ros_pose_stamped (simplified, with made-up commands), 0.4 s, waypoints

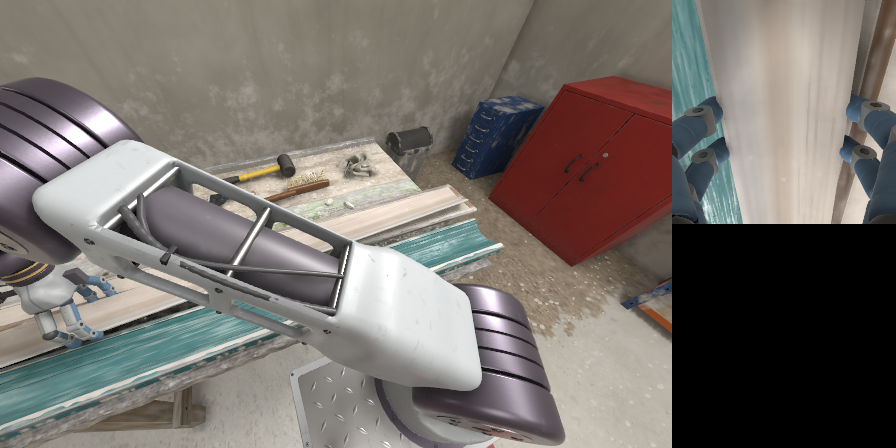R 659 602 47, -18 1 -98, 98 5 -18, 84, tips 19 -52 147, 18 48 146, -18 48 146, -18 -51 146. Base. Camera 299 162 560, 62 -24 -75, -36 -93 0
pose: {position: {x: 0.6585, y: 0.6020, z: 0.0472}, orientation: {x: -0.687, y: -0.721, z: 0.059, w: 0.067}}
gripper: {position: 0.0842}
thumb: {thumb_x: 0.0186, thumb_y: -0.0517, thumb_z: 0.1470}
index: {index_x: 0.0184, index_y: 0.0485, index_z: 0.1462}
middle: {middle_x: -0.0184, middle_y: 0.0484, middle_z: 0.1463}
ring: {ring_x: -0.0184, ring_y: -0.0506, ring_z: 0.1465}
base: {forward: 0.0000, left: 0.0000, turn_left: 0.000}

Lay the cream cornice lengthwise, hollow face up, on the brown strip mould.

pose: {position: {x: 0.6616, y: 0.6039, z: 0.0739}, orientation: {x: -0.687, y: -0.721, z: 0.056, w: 0.064}}
gripper: {position: 0.0695}
thumb: {thumb_x: 0.0186, thumb_y: -0.0242, thumb_z: 0.1443}
index: {index_x: 0.0184, index_y: 0.0050, index_z: 0.1370}
middle: {middle_x: -0.0184, middle_y: 0.0050, middle_z: 0.1375}
ring: {ring_x: -0.0184, ring_y: -0.0047, ring_z: 0.1368}
